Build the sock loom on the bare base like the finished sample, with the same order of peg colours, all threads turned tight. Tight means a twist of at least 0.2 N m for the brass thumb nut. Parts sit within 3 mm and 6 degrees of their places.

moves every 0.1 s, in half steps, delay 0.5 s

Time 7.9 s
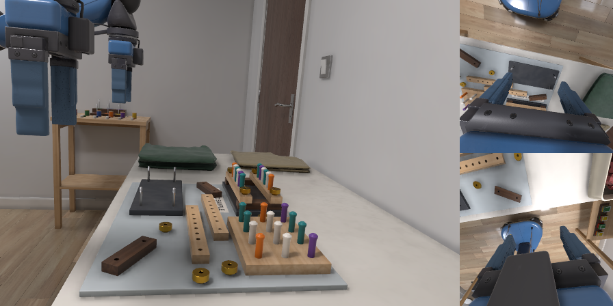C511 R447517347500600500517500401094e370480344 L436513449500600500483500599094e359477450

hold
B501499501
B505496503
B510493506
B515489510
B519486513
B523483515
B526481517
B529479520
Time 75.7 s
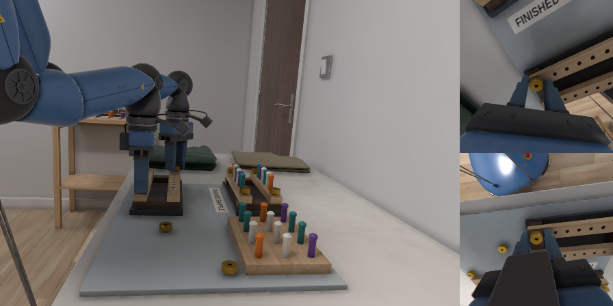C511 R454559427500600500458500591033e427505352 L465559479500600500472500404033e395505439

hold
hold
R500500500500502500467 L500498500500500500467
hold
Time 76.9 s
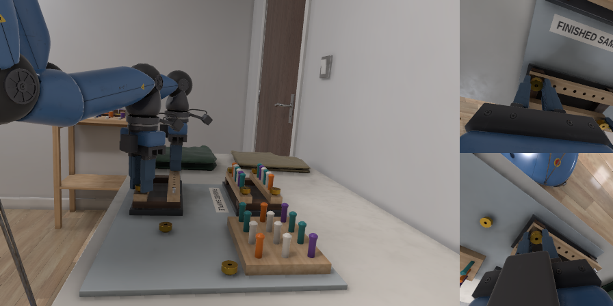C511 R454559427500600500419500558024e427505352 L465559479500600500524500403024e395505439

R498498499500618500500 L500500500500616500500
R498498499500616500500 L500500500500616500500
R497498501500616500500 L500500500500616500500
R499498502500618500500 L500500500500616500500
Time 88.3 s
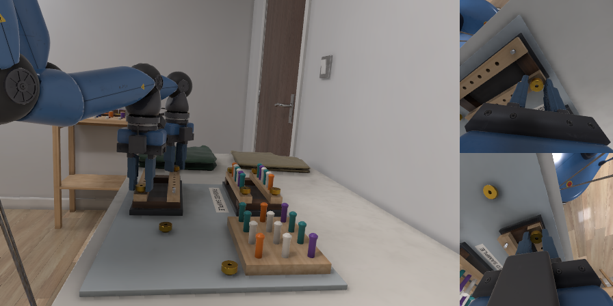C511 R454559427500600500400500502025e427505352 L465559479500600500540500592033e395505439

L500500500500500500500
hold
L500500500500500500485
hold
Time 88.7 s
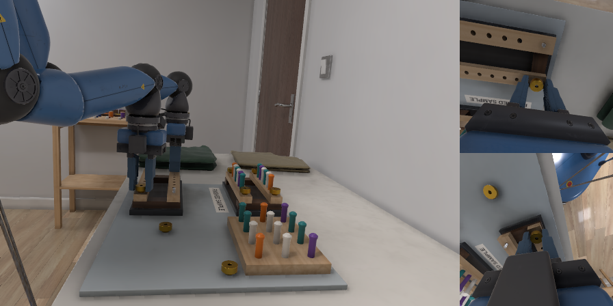C511 R454559427500600500400500502025e428505352 L465559479500600500486500599033e395505439

hold
hold
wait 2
L500500500500510500500
L500500500500552500500
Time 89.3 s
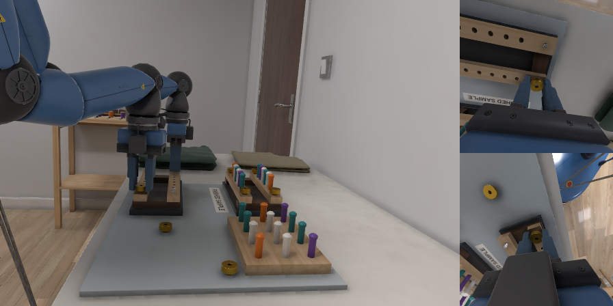C511 R454559427500600500400500502025e427505352 L465559479500600500485500599025e395505439

L500500500500592500500
L500500500500608500500
L501500498500610500500
L501500498500610500500
L500500500500610500500
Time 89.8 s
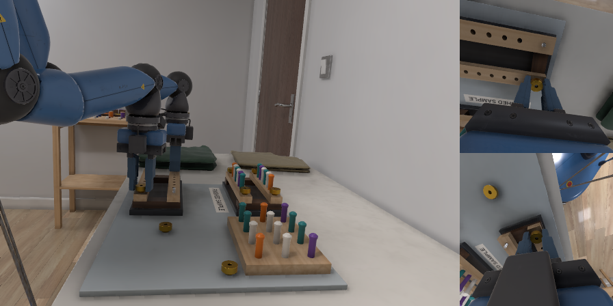C511 R454559427500600500400500502025e428505352 L465559479500600500501500600025e395505439

L500500500500604500500
L500500500500598500500
L500500500500590500500
L500500500500580500500
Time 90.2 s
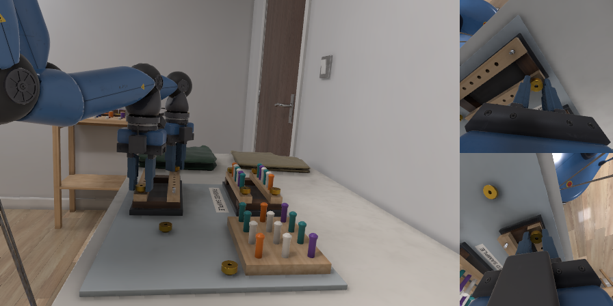C511 R454559427500600500400500502025e427505352 L465559479500600500574500567025e395505439

L500500500500570500500
L500500500500558500500
L500500500500548500500
L500500500500538500500
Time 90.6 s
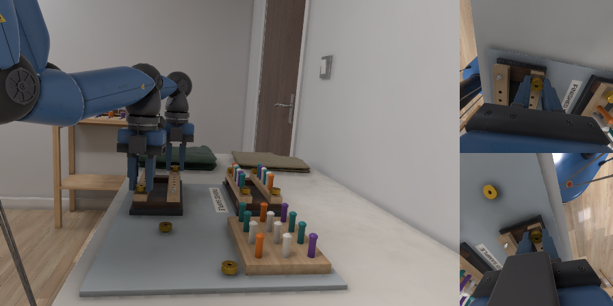C511 R454559427500600500400500502025e428505352 L465559479500600500600500507025e395505439

L500500500500530500500
L500500500500524500500
hold
hold
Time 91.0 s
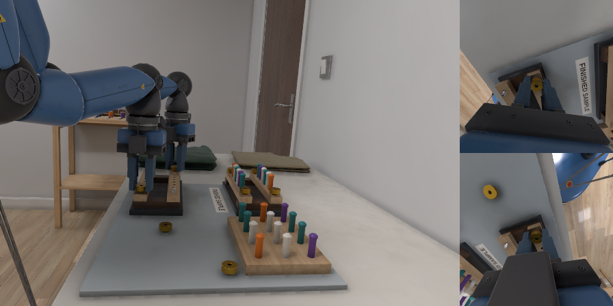C511 R454559427500600500400500502025e428505352 L465559479500600500590500455025e395505439

R500502500500500500513 L500500500500502500513
hold
hold
hold
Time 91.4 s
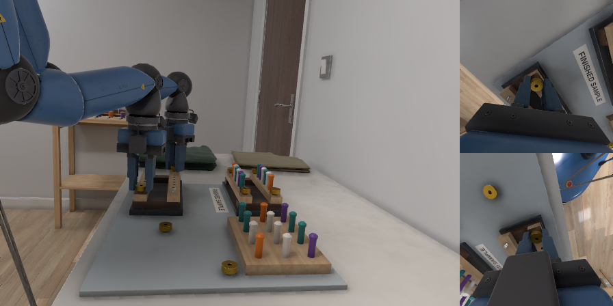C511 R454559427500600500400500502025e428505352 L465559479500600500581500441025e395505439

hold
hold
hold
R498488499 L500488500
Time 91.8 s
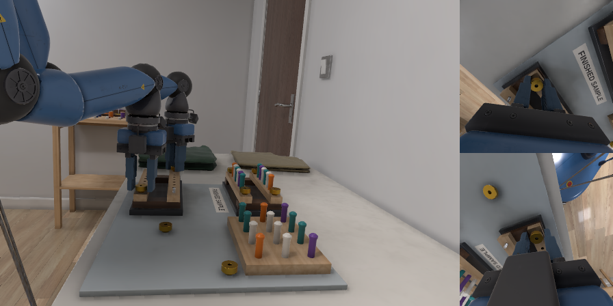C511 R454559427500600500400500502038e427505352 L465559479500600500581500441029e395505439

R500470500 L500470500
R507468493500494500500 L500466496500496500500
R513476482500482500500 L501474487500488500500
R530488462500462500500 L504486463500468500500
R551500440500440500500 L507496431500444500500
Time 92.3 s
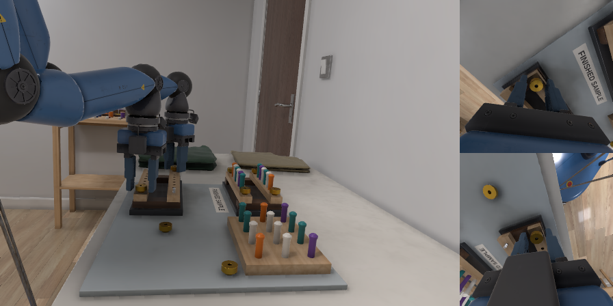C511 R454558427500600500400500502038e427505352 L465559479500600500580500440038e395505439

R562506426500426500500 L509500409500428500500
R565510420500420500500 L511500399500418500500
R567512421500418500500 L511498394500412500500
R566512423501418498500 L511500394498410499500
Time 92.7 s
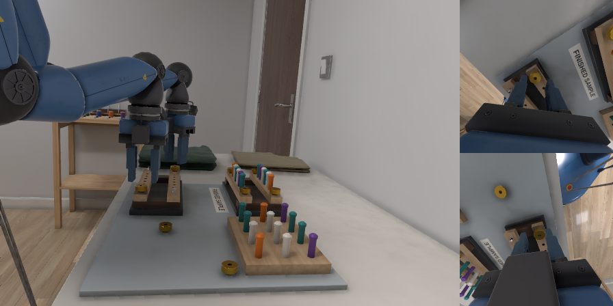C511 R456553424500600500400500492038e428505351 L465553477500600500585500447038e395505439

R566510423499418497500 L511500394497410501500
R567510421498418499500 L511500394497410501500
R568510420498418499500 L512502392500410500500
R568512420498416499500 L512508392500410500500
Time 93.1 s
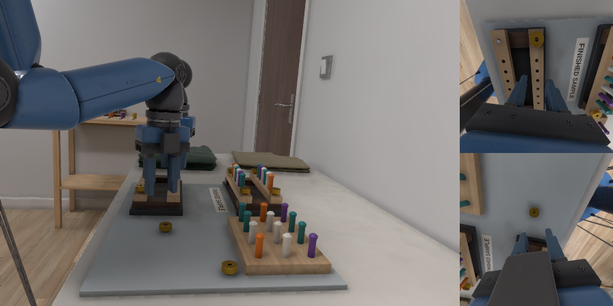C511 R472555405499600500425500434038e427507340 L467553453500600501600500509038e391507432

R567512421498418499500 L513514395498412499500
R563510428499424497500 L511524401498416499500
R553508436499434497500 L510530415498426499500
R540506454498452499500 L507526439498448499500
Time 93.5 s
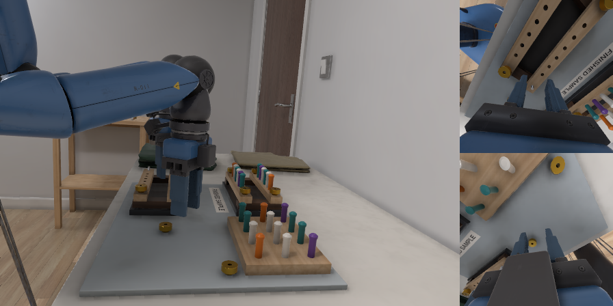C511 R486558388499600500478500402038e427508336 L469553430500600501571499570038e390507428

R526502474498470499500 L505516461498468499500
R513500487498484499500 L503508480498482499500
R505500496500492500500 L500504493
hold
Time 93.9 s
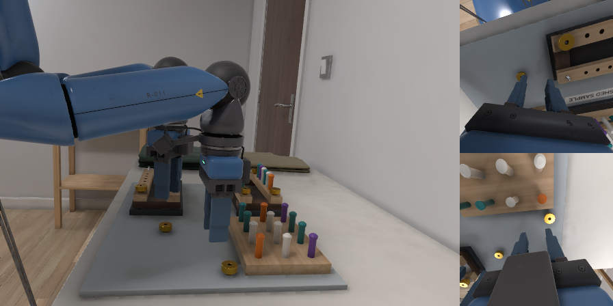C511 R498560373500600501529501404038e428508335 L471557410500600501523499597038e393506425

R500500500
hold
hold
hold
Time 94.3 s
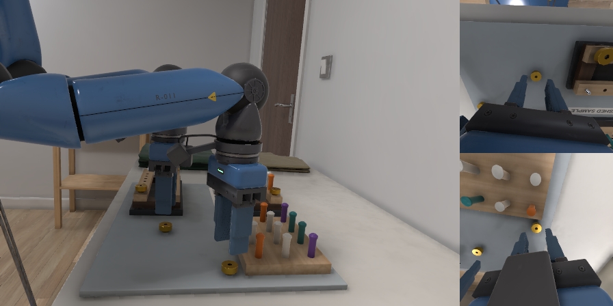C511 R503560368500600500548500412038e431507335 L472561403500600500501499600038e395506423

R500508500500502500500 L502508501500492500500
R500520500500506500500 L502518501500486500500
R498532499500508500500 L502532501500482500500
R500540500500510500500 L500542500500480500500
R500536500500510500500 L500536500500484500500
R500524500 L500524500500492500500
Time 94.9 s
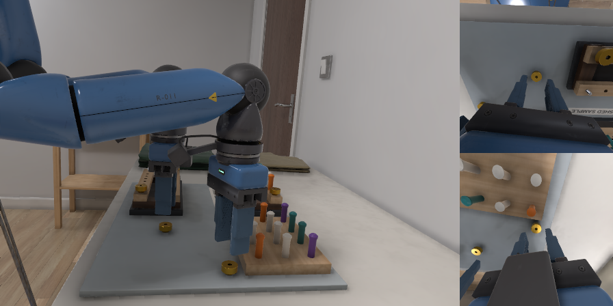C511 R504561368500600500548500413038e431507335 L472561402500600500500500600038e395506423

R500512500500502500500 L500512500
R500504500 L500504500
hold
hold
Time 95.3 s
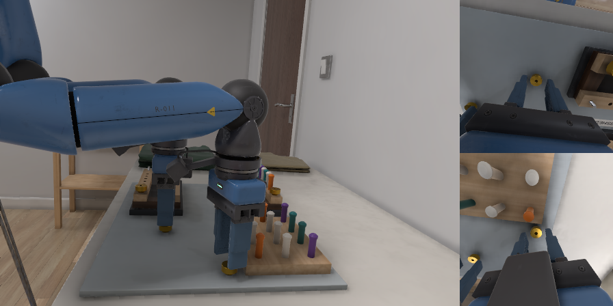C511 R503567368500600500543500410038e431507335 L472567403500600500488500599038e395506422

hold
R499500502500500500462 L500500500500498500462
hold
R500500500
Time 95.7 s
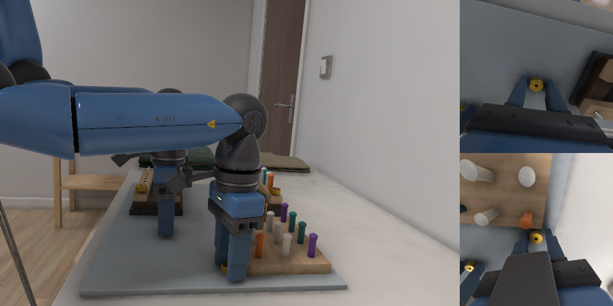C511 R504571368500600500541500409038e431507335 L473571403500600500484500599038e395506422

hold
hold
hold
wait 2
R499492502 L500494500
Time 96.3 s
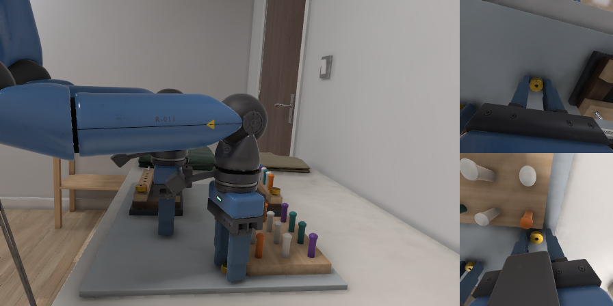C511 R504571368500600500541500409031e431507335 L473571403500600500483500599025e395506422

R498478503500496500500 L497486501
R492454514500478500500 L495474509500488500500
R485428528500452500500 L490458524500468500500
R476420544500428500500 L484448544500442500500
R471426555500410500500 L477444564500420500500
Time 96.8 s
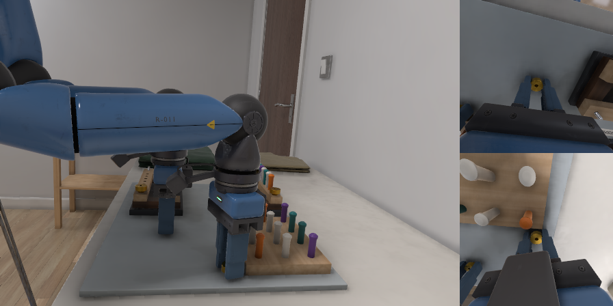C511 R504571368500600500541500409024e431507335 L473571403500600500483500599024e395506422

R469448561500400500500 L473444575500406500500
R468474563499396502500 L473448575500402500500
R468490563500396500500 L473458575499400502500
R467498562500396500500 L473474578501400503500
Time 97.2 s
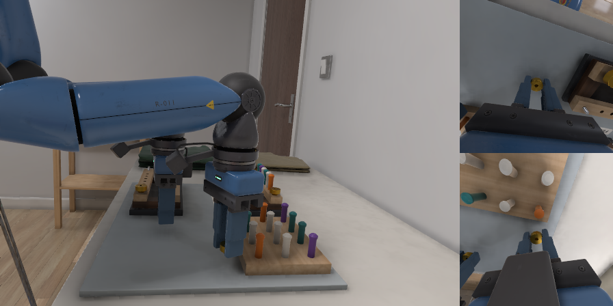C511 R502561371500600500557500418024e430507335 L472565405500600500472500596024e393506423

R467500562500396500500 L472488577502402501500
R468498563502396501500 L473494575503400499500
R468498563502396501500 L472498577502400501500
R468500560500396500500 L472500577500402500500
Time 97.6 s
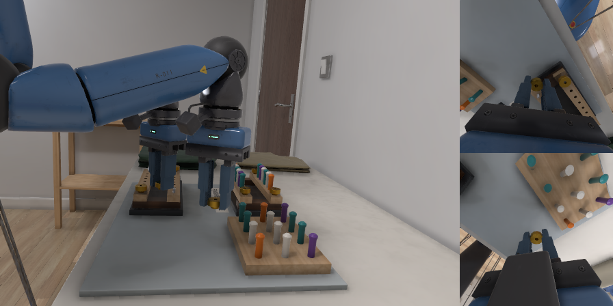C511 R494549386500600499599500488024e432507339 L465552422501600499413501549024e386508427

R468500560500396500500 L473500575500402500500
R468500560502398501500 L473500575502400501500
R468498563502396501500 L473500575502400501500
R467498562500396500500 L473500575502400501500
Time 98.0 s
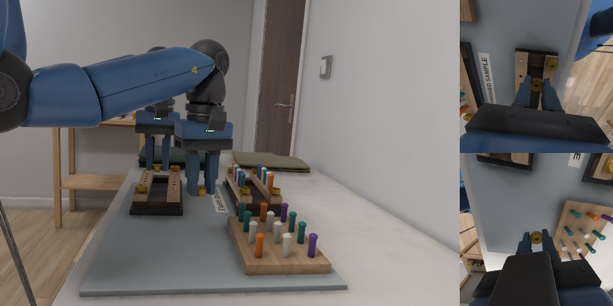C511 R488549398500600500584500555024e433506343 L460549437500600500401500484024e383508429

R469498558500400500500 L474500573502406501500
R472500553500408500500 L477500568502414501500
R477500545502426501500 L481500554501428498500
R484498530502450501500 L487498537501450498500
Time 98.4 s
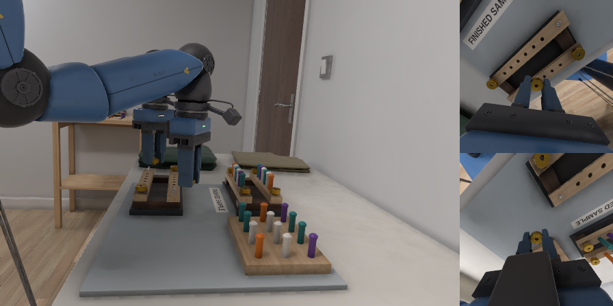C511 R481549412500600500519500598024e434505349 L454549454500600499440499420024e380508430

R491498515500470500500 L493498519502472501500
R496498507500486500500 L498498508502488501500
L499498502500496500500
hold
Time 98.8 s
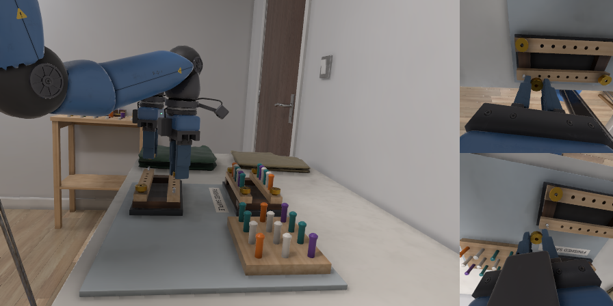C511 R474549425500600499446501584024e435503357 L449549471500600499508499400024e381508432

R500500500500500500500 L500500500
hold
hold
hold
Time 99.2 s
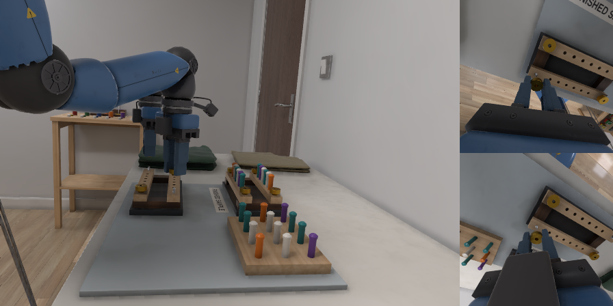C511 R472549430500600500426500567024e435502360 L447549476500600500534500406024e382508433

R500502500 L500502500
R500506500 L500506500
R500508500 L500508500
R500510500 L500510500
R500510500 L500510500
R498510499 L500510500
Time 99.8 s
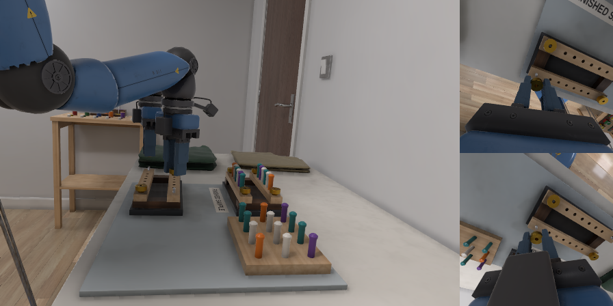C511 R472549430500600500426500567024e435502360 L447549476500600500534500406024e382508433

R500510500 L500510500
R500510500 L500510500
R500508500 L500510500
R498510499 L500508500
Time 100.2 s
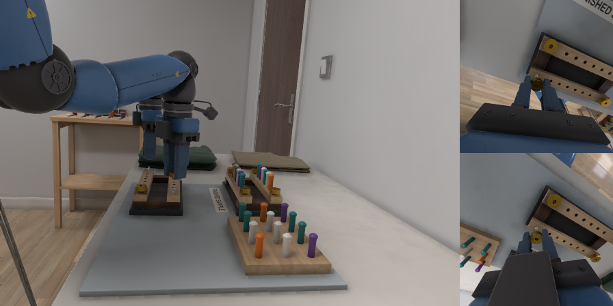C511 R472552430500600500426500567024e435502360 L447552476500600500534500406024e382508433

R500510500 L498508499
R500510500 L498510499
R500510500 L500510500
R500510500 L500510500
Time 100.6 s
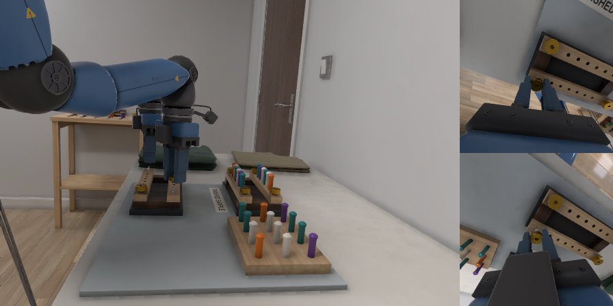C511 R472554430500600500426500567024e435502359 L447554476500600500534500406024e381508432

R500510500 L500510500
R500510500 L500510500
R500506500 L500508500
R500502500
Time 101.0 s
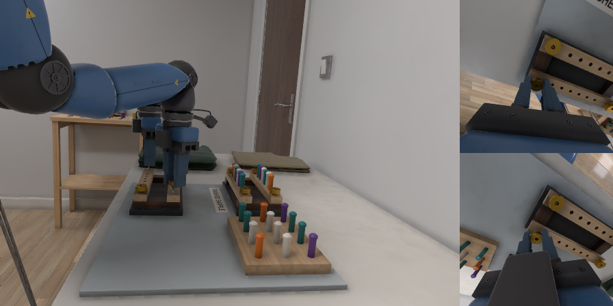C511 R472557430500600500426500567024e435502359 L447557476500600500534500406024e381508432

hold
hold
R500500500500548500500 L500500500500548500500
R500500500500598500500 L500500500500598500500
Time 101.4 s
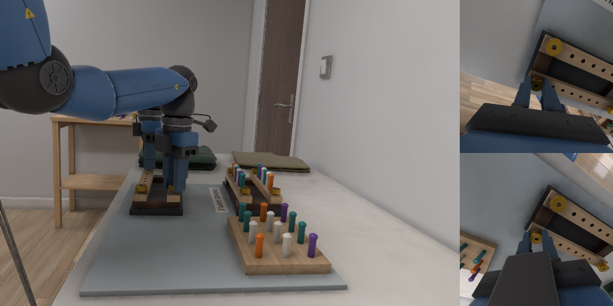C511 R472559430500600500426500567024e435502359 L447559476500600500534500406024e381508432

R500500500500614500500 L500500500500616500500
R500500500500616500500 L500500500500616500500
R500500500500616500500 L502500501500616500500
R500500500500616500500 L502500501500616500500
R500500500500616500500 L502500501500616500500
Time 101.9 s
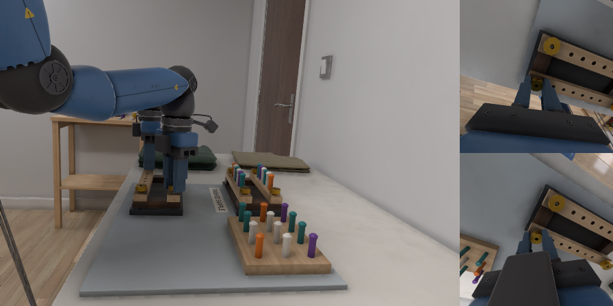C511 R472559430500600500436500577024e435502359 L447559476500600500520500402024e381508432

R499500502500618500500 L502500501500616500500
R499500502500618500500 L502500501500618500500
R499500502500616500500 L502500501500618500500
R499500502500616500500 L502500501500616500500
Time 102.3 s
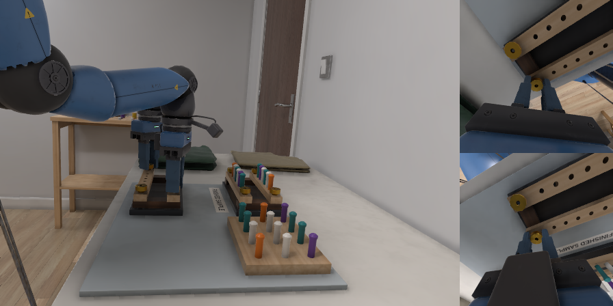C511 R472559429500600500530500595024e435502359 L447559476500600500428500430024e381508432

R499500502500616500500 L500500500500616500500
R499500502500616500500 L500500500500616500500
R500500500500616500500 L500500500500616500500
R500500500500616500500 L500500500500616500500
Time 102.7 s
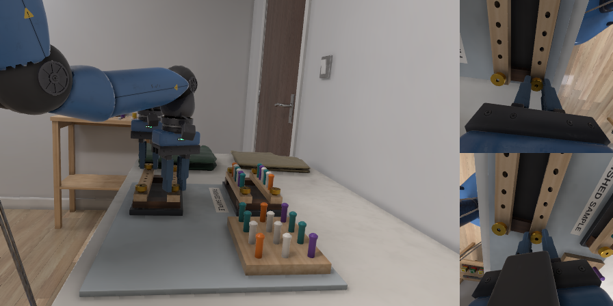C511 R472559429500600500593500536024e435502359 L447559476500600500401500512024e381508432

R502500501500618500500 L500500500500616500500
R502500501500618500500 L500500500500616500500
R502500501500616500500 L500500500500618500500
R502500501500616500500 L500500500500618500500
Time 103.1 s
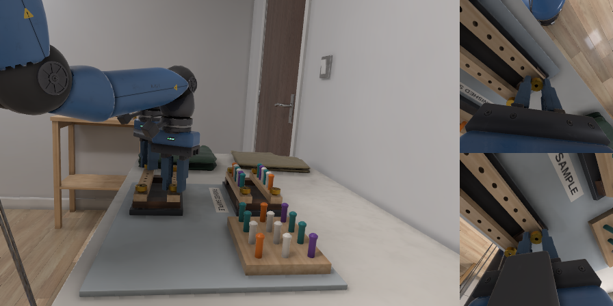C511 R472559429500600500587500451024e435502359 L447559476500600500447500585024e381508432

R502500501500616500500 L500500500500616500500
R502500501500616500500 L500500500500616500500
R502500501500616500500 L500500500500616500500
R500500500500616500500 L500500500500616500500
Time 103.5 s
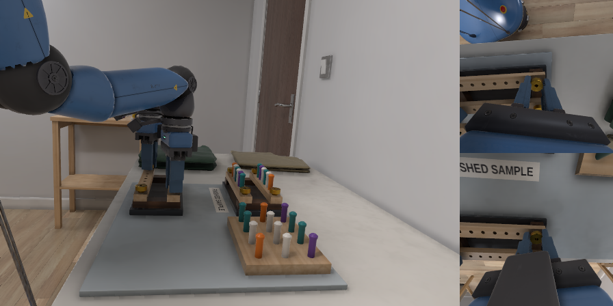C511 R472559429500600500527500404024e435502359 L447559476500600500522500598024e381508432

R500500500500618500500 L500500500500616500500
R500500500500618500500 L500500500500616500500
R500500500500608500500 L500500500500608500500
R500500500500566500500 L500500500500568500500
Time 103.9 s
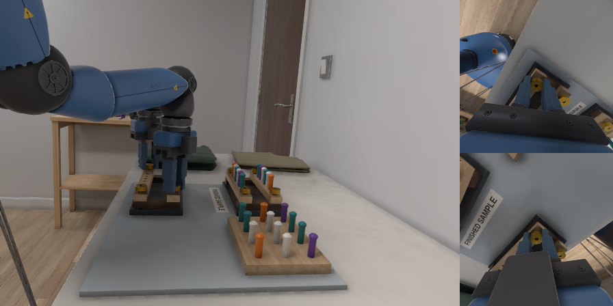C511 R472559430500600500442500418024e435502359 L447559476500600500590500544024e381508432

R500500500500522500500
hold
R500500500500500500500
R500500500500500500510 L500500500500500500510
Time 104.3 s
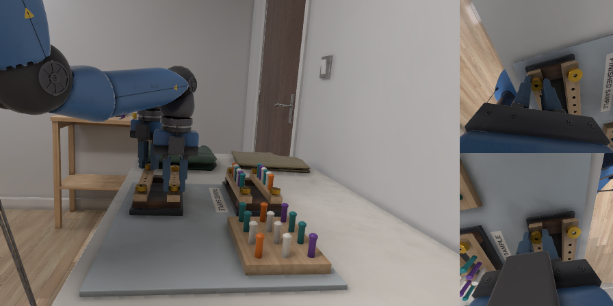C511 R472559430500600500400500504024e435502359 L447559476500600500586500449024e381508432

R500500500500500500509 L500500500500500500509
hold
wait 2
R500500500 L500500500
R500500500500492500500 L500500500500492500500
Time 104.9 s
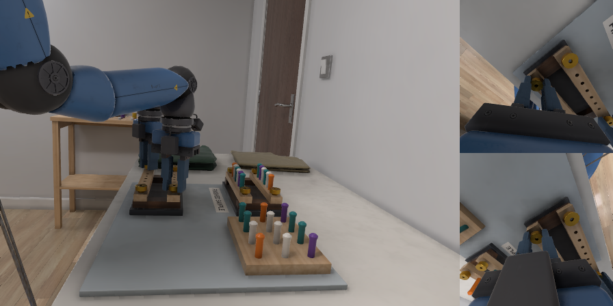C511 R472559430500600500403500524024e435502359 L447559476500600500574500433024e381508432

R500498500500452500500 L500498500500452500500
R500498500500408500500 L500498500500408500500
R500498500500388500500 L500498500500388500500
R500498500500384500500 L500498500500384500500
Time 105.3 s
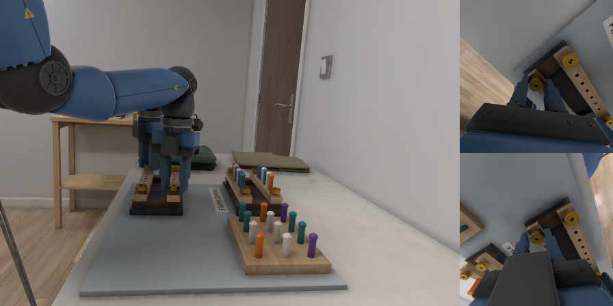C511 R472559430500600500403500524033e435502359 L447559476500600500574500433033e381508432

R498500499500384500500 L500500500500384500500
R498500499500384500500 L500500500500386500500
R500500500500384500500 L500500500500386500500
R500498500500384500500 L500498500500384500500
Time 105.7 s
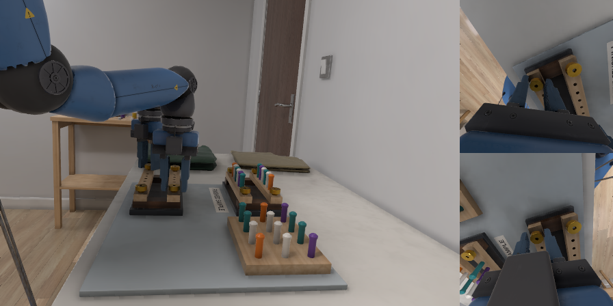C511 R472559430500600500401500487033e435502359 L447559476500600500593500464033e381508432

R500498500500386500500 L500500500499384502500
R500500500500386500500 L500500500499384502500
R500500500500384500500 L500500500500384500500
R500500500500384500500 L500498500501384498500
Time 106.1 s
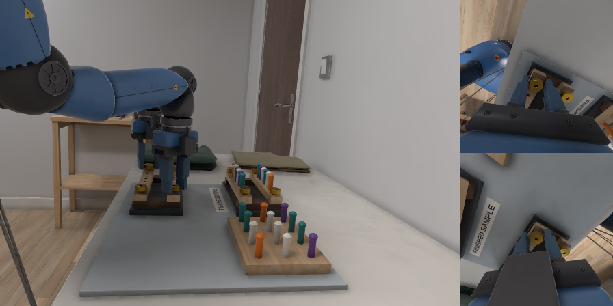C511 R472559430500600500447500415033e435502359 L447559476501600500587500549033e381508432

R500500500500384500500 L500498500500384500500
R500500500500384500500 L500500500500384500500
R500498500500384500500 L500500500500384500500
R500498500500384500500 L498500499500386500500
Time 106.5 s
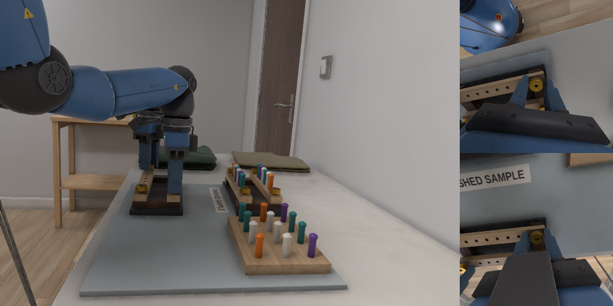C511 R472559430500600500532500405033e435502359 L447559476500600500517500599033e381508432

R500500500500384500500 L500498500500386500500
R500500500498384499500 L500500500500384500500
R500500500501386498500 L500500500500384500500
R498500499500386500500 L500500500500384500500
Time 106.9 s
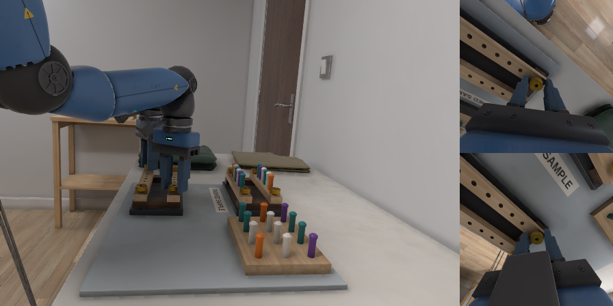C511 R472559430500600500594500465033e435502359 L447559476500600500434500575033e381508432

R499500497500384500500 L500498500500384500500
R500498500500384500500 L500498500501384498500
R500500500500384500500 L500500500501384498500
R500500500500384500500 L498500499500384500500
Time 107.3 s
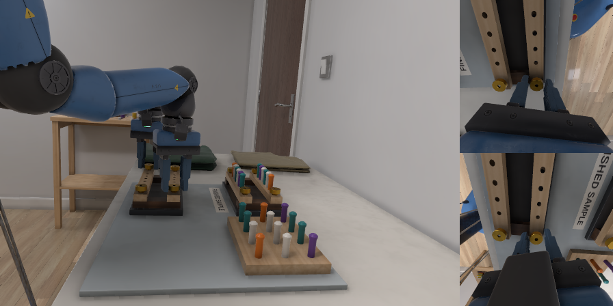C511 R472559430500600500580500560033e435502359 L447559476500600500401500485033e381508432

R500500500500384500500 L498500499500384500500
R500498500500392500500 L500500500500394500500
R500498500500434500500 L500500500500434500500
R500500500500478500500 L500498500500476500500
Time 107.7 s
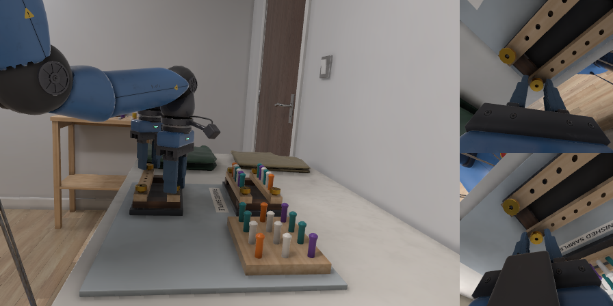C511 R472559430500600500504500600033e435502359 L447559476500600500449500414033e381508432

hold
hold
R498498499500500500467 L500500500500502500467
hold
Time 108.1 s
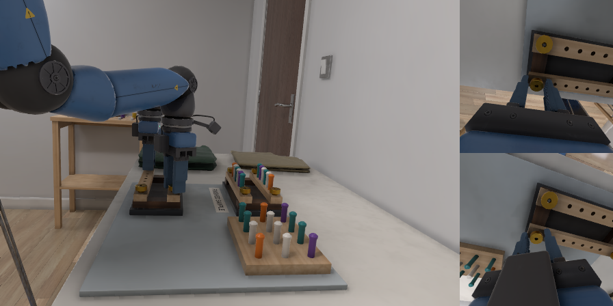C511 R472559430500600500431500572033e435502359 L447559476500600500527500404033e381508432

R500500500
hold
hold
hold
R500500500500508500500 L500500500500508500500
